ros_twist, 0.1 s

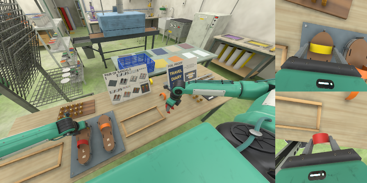R 397 -411 941, 0 0 -100, 34 -94 0, 54. L 531 236 859, 35 1 -94, 3 -100 0, 88. Base. Head -23 46. Camera 128 -32 1523, 64 -27 -72, -39 -92 0

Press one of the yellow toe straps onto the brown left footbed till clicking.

right_twist: {linear: {x: 0.000, y: 0.000, z: 0.000}, angular: {x: 0.00, y: 0.00, z: 0.00}}
right_gripper: {position: 0.045}
left_twist: {linear: {x: 0.000, y: 0.000, z: 0.000}, angular: {x: 0.00, y: 0.00, z: 0.00}}
left_gripper: {position: 0.089}
cmd_vel: {linear: {x: 0.000, y: 0.000}, angular: {z: 0.00}}
head: {pan: 0.00, tilt: 0.00}
